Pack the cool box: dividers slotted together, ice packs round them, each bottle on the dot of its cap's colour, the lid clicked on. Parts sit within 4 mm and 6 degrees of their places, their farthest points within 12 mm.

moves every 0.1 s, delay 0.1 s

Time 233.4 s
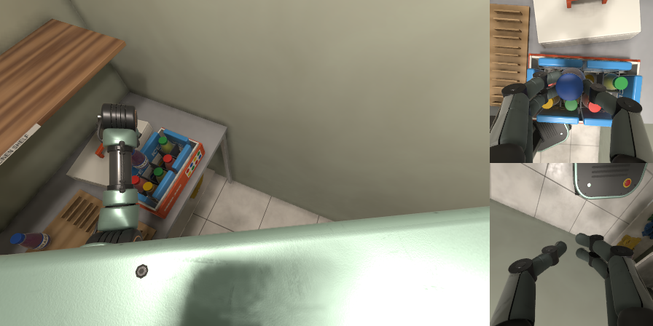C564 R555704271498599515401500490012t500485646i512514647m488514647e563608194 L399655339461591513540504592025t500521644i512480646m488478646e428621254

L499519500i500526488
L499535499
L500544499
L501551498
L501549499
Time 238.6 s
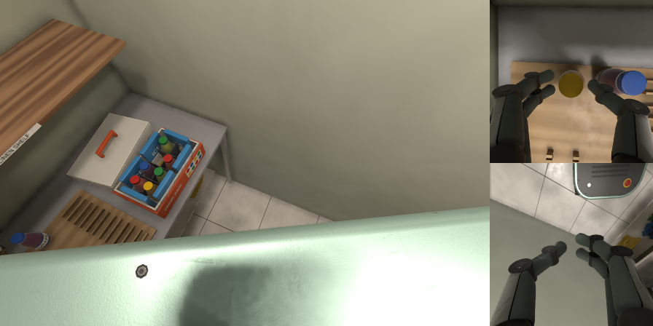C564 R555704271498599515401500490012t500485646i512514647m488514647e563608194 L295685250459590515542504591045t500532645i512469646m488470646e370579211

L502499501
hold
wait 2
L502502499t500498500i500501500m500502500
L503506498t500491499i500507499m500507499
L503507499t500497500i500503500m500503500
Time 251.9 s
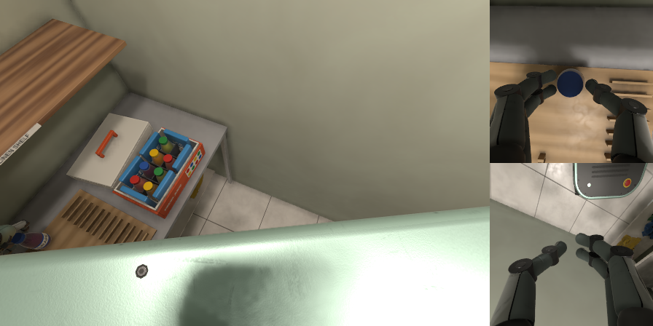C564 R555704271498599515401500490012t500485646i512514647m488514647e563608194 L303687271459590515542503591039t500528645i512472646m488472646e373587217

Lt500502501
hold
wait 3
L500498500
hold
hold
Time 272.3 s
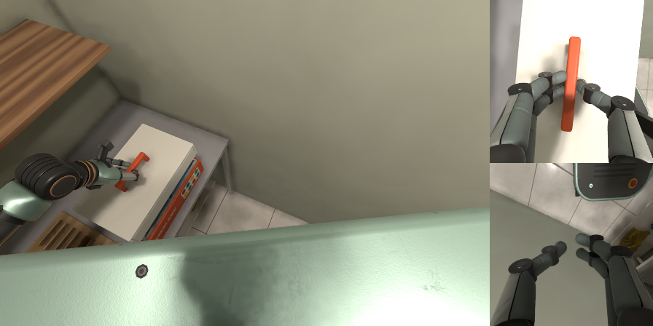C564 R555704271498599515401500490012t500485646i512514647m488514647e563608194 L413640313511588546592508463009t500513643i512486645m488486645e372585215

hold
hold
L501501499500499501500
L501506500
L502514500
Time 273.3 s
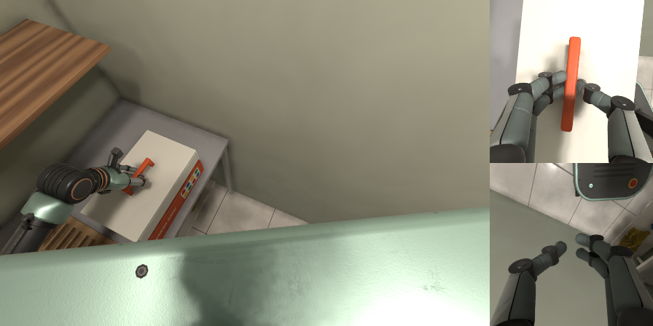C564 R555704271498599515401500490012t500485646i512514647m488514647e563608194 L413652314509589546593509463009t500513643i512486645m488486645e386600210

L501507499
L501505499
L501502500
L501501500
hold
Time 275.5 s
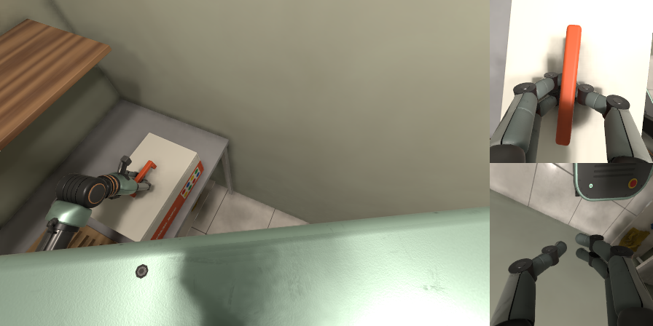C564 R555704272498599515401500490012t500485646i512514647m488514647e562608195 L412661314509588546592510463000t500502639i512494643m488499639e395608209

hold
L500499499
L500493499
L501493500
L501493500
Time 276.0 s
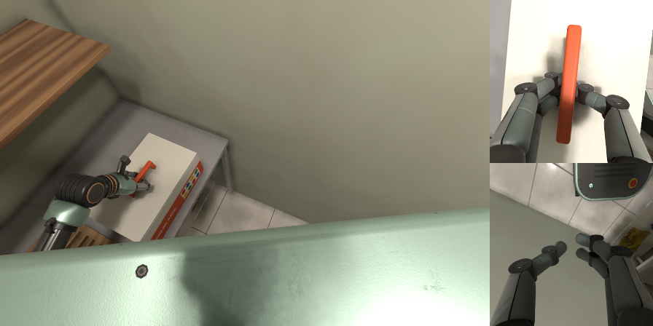C564 R555704271498599515401500490012t500485646i512514647m488514647e563608193 L413661313509589544593509463000t500503640i512494644m488500640e394607208

Lt500484491i500514493m500509497
Lt500485492i500513493m500508497
Lt500487493i500512494m500506498
Lt500488495i500511495m500505499
L501495500t500492496i500508496m500503499
Lt500497499i500503499m500501500
L501494501t500500499i500500499m500499499
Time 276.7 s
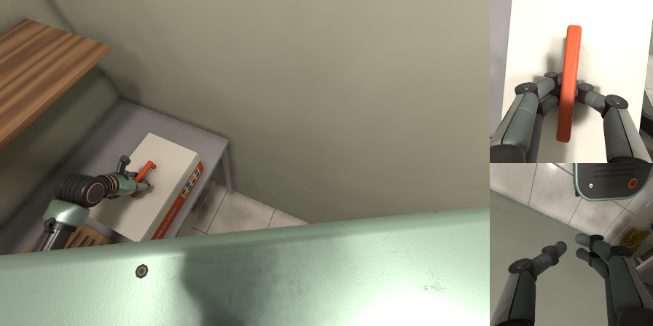C564 R555704271498599515401500490012t500485646i512514647m488514647e563608194 L413661313509589545593509463000t500504642i512493646m488500642e394606209

Lt500502499i500499499m500498499
Lt500502499i500498499m500498499
L501491499t500502499i500498499m500496500
L501484499t500511501i500490499m500486503
L502474499t500514502i500490499m500482504
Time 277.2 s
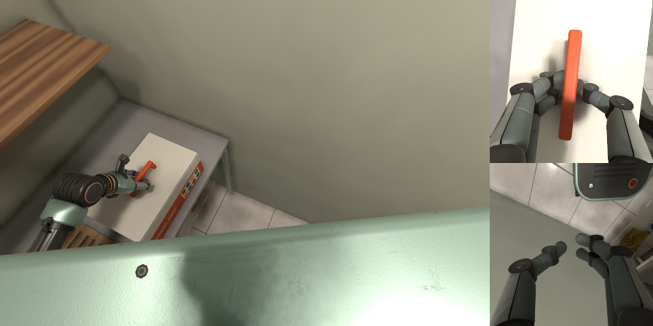C564 R555704271498599515401500490012t500485646i512514647m488514647e563608194 L412658313509589545593509463009t500514644i512485646m488491644e392605209

L502467499t500513501i500490499m500483503
L501471497t500506501i500496500m500490502
L500477498t500500501i500500501m500498501
L500486500m500502500
Lm500503500
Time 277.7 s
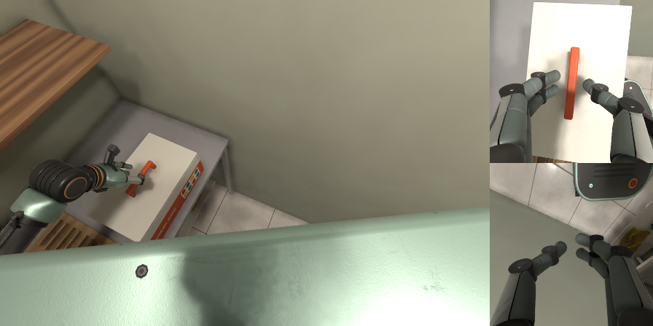C564 R555705271498599515401500490012t500485646i512514647m488514647e563608194 L413645313509588546592509463029t500523645i512478646m488477646e379594213

Lm500502500
hold
hold
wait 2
L500500500
hold
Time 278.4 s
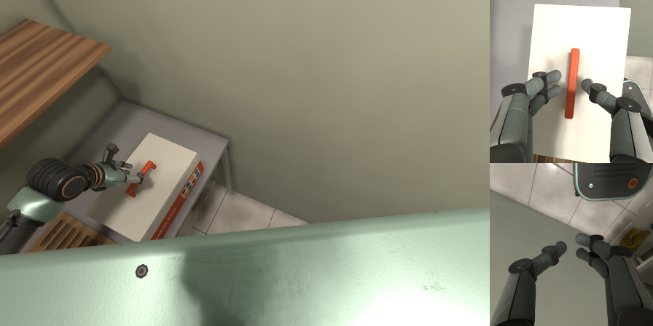C564 R555704271498599515401500490012t500485646i512514647m488514647e563608194 L413645314509589546592509463027t500523645i512479647m488478646e379594213

hold
hold
hold
hold
hold
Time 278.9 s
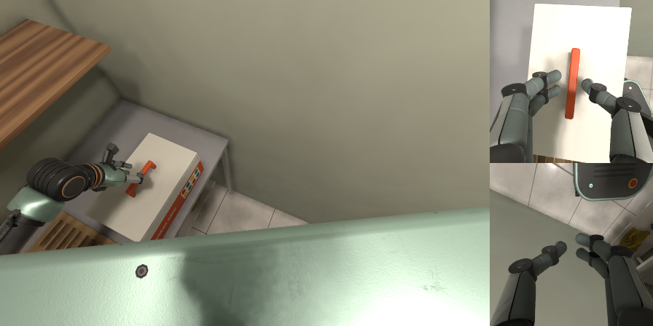C564 R555704271498599515401500490012t500485646i512514647m488514647e563608194 L412645314509589546593509463027t500523645i512479647m488478646e379594213

hold
hold
hold
hold
hold
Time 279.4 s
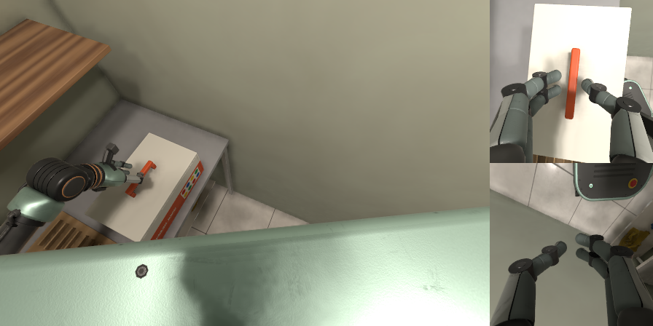C564 R555704271498599515401500490012t500485646i512514647m488514647e563608194 L412645314509589546593509463027t500523645i512479647m488478646e379594213

done
